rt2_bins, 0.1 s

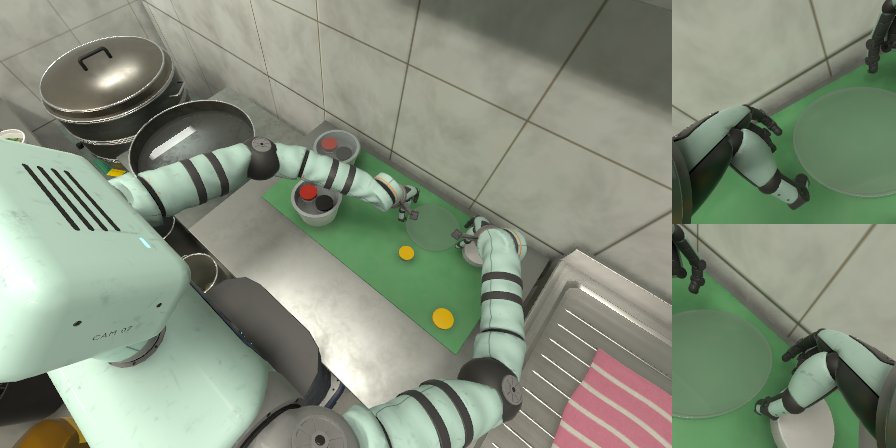R 637 -209 43, -5 26 -96, 98 18 -1, 39, tips 13 3 105, 13 74 106, 5 36 62. L 609 -52 42, 5 -25 -97, -98 -17 0, 39, tips 13 -4 97, 13 -75 98, 5 -37 63. Base. Camera 129 -221 803, 35 34 -87, 66 -75 -3

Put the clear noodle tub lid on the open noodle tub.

0 127 129 128 128 128 128 130 128 128 128 128 128 128 128 128 128 128 128 128 128 128 128 130 128 128 128 128 128 128 128 128 128 128 128 128
